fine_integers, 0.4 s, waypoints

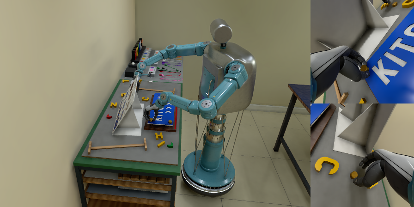R 607 -311 884, 0 0 -100, 75 67 0, 43, tips 15 18 124, 24 76 125, 6 75 125. L 549 111 897, 0 1 -100, -88 47 1, 18, tips 16 -28 123, 24 -61 125, 7 -63 126. Base. Camera 811 1461 1820, -18 -85 -50, -98 19 2
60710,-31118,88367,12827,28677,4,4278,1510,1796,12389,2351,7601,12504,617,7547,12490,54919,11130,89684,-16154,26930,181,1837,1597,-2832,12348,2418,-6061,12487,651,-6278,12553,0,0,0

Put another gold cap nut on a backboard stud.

60699,-31158,88383,12829,28673,1,4304,1521,1771,12390,2348,7608,12502,625,7512,12484,54890,11264,89797,-5920,30906,59,372,1727,-4160,11979,2265,-5317,12238,560,-5534,12258,-10,-7,0
